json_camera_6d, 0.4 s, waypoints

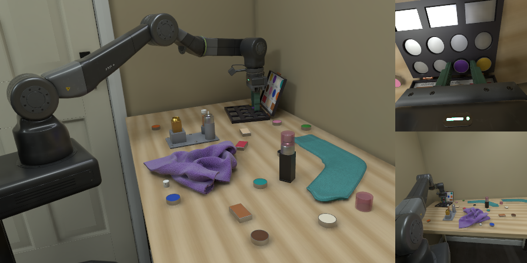R 228 -100 1307, 8 94 34, -6 -33 94, 38. Base. Camera 391, -8 -94 -34
{"arm": {"position": [0.228, -0.100, 1.307], "rotation": [-0.994, 0.101, -0.031, -0.063, -0.331, 0.942], "gripper": 0.038}, "base": [0.000, 0.000, 0.000]}

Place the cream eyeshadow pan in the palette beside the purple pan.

{"arm": {"position": [0.228, -0.109, 1.300], "rotation": [-0.994, 0.100, -0.031, -0.063, -0.331, 0.941], "gripper": 0.038}, "base": [0.000, 0.000, 0.000]}
